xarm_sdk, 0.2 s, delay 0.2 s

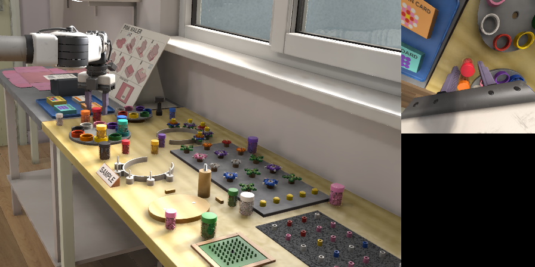R 839 58 40, 0 0 -100, 42 -91 0, 44. Base. Camera -212 -1168 488, 76 57 -31, 62 -79 5
arm.set_servo_cartesian([838.6, 58.2, 40.0, -179.8, 0.0, 25.1])
arm.set_gripper_position(341)
base.move(0.0, 0.0, 0.0)

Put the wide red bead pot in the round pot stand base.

arm.set_servo_cartesian([838.6, 58.5, 37.9, -180.1, -0.4, 25.1])
arm.set_gripper_position(187)
